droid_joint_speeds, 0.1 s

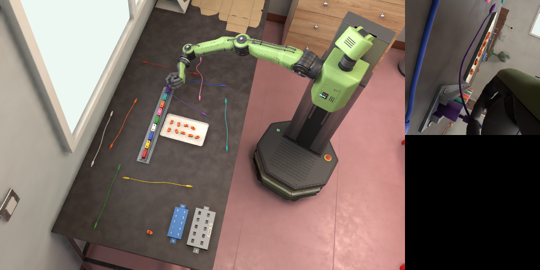R joints -16 80 39 59 -4, 431 -736 58, 84 -47 -27, 48 88 -3, 0, tips 17 38 106, 19 56 107, 6 46 62, -10 44 55. Torso joints 497. Base. Camera 1500 37 1669, -48 -24 -84, -54 84 7

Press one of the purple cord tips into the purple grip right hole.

[0.01, 0.03, -0.05, 0.04, 0.02, 1.00, 0.010, 0.010, -0.010, 0.010, -0.010, -0.010, 0.000, 0.000, 0.000, 0.000, 0.000, 0.000, -0.015, 0.000, 0.000, 0.00]
